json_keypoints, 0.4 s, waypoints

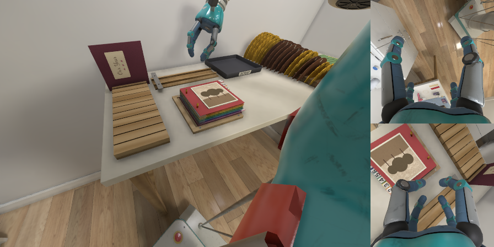R 419 -400 112, -2 52 -85, 98 -18 -13, 39, tips 0 -26 123, 27 0 123, 0 27 123, -27 0 123. L 344 467 347, 0 1 -100, 0 -100 -1, 126, tips 0 73 123, 73 0 123, 0 -73 123, -73 0 123. Base. Head -45 46. Camera 133 -57 247, 49 -49 -72, -71 -71 0
{"right": {"points": [421.2, -462.8, 214.7, 389.6, -395.0, 116.2, 447.5, -405.5, 108.3], "thumb": [0.0, -26.2, 123.1], "index": [27.0, 0.0, 123.0], "middle": [0.0, 26.6, 123.2], "ring": [-26.6, 0.0, 123.3]}, "left": {"points": [343.8, 465.6, 466.7, 343.7, 393.6, 346.1, 343.5, 539.7, 347.3], "thumb": [0.0, 72.7, 123.1], "index": [72.8, 0.0, 123.1], "middle": [0.0, -72.8, 123.1], "ring": [-72.8, 0.0, 123.1]}, "base": [0.0, 0.0, 0.000], "head": [-0.786, 0.801]}

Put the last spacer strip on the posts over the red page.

{"right": {"points": [481.6, -377.4, 204.7, 446.5, -351.3, 89.1, 505.4, -344.4, 87.9], "index": [26.7, 0.0, 122.9], "middle": [0.0, 26.8, 123.3], "ring": [-26.9, 0.0, 123.2]}, "left": {"points": [343.9, 465.8, 466.7, 343.7, 393.7, 346.1, 343.5, 539.8, 347.2]}, "base": [0.0, -0.1, 0.000], "head": [-0.784, 0.801]}
